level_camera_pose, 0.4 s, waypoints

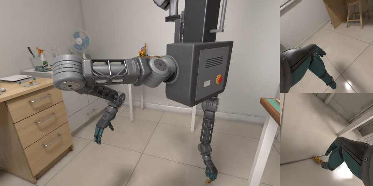R 490 1011 855, -18 98 -3, 42 5 -90, 15, tips 15 26 124, 15 68 125, 6 44 74, -10 40 66. L -214 504 718, -1 100 8, 59 -6 80, 96, tips 15 12 123, 21 -106 124, 4 -106 125, -13 -107 122. Base. Camera 1063, -1 34 94, 100 3 0
R622753464482598497542505410015t500500500i500500500m500500500r500500500 L447626429499600508559494580096t500500500i500500500m500500500r500500500 B500500500

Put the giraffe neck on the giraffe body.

R623754464482598497542505410015 L447628430
